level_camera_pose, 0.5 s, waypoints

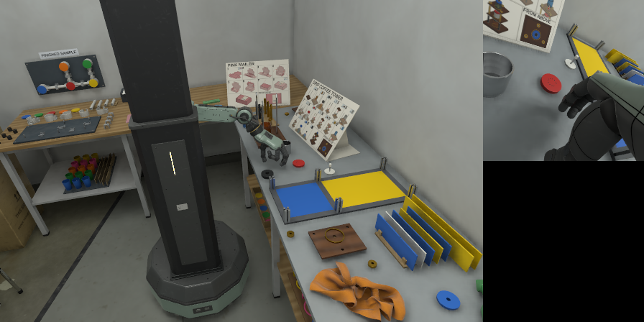R 93 841 1292, 0 100 0, 93 0 -37, 68, tips 19 12 149, 31 99 150, 8 99 150, -13 49 80. Base. Camera 885, -4 54 84, 100 7 0
R523710573500600500593500463068t500500500i500500500m500500500r500500500 B500500500

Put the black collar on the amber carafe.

R519704564500600500586500449068r500500499
